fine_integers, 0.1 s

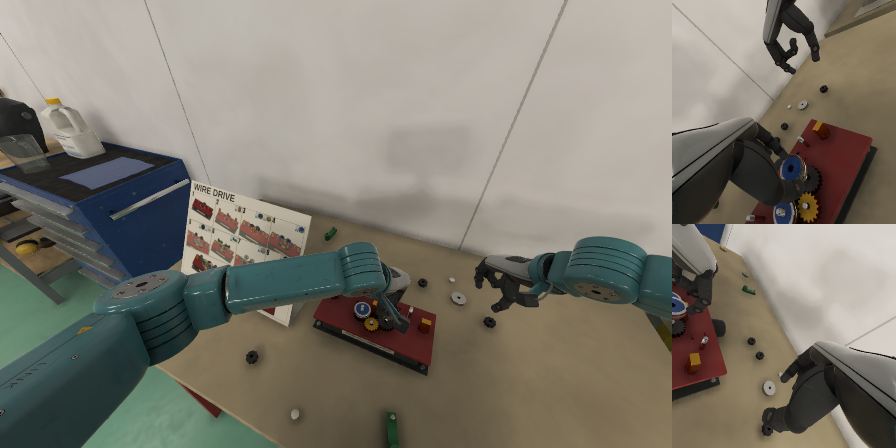R 409 -369 164, 0 0 -100, 100 0 0, 27, tips 15 18 124, 15 76 125, 7 43 74. L 425 -161 129, -1 0 -100, -65 76 1, 21, tips 17 -22 124, 16 -71 125, 7 -45 63. Base. Camera 131 -10 600, 79 -9 -61, -11 -99 0
40944,-36946,16446,22157,22236,-62,2699,1506,1774,12415,1476,7619,12532,666,4326,7421,42513,-16068,12897,10812,-29451,-85,2062,1665,-2210,12412,1583,-7064,12507,654,-4480,6291,0,0,0

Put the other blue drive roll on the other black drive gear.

40945,-36945,16446,22158,22238,-59,2765,1517,1707,12417,1478,7625,12530,667,4328,7434,42529,-16082,11897,10732,-29548,96,524,1817,-4096,11917,1800,-5146,11994,654,-4483,6282,0,-1,0
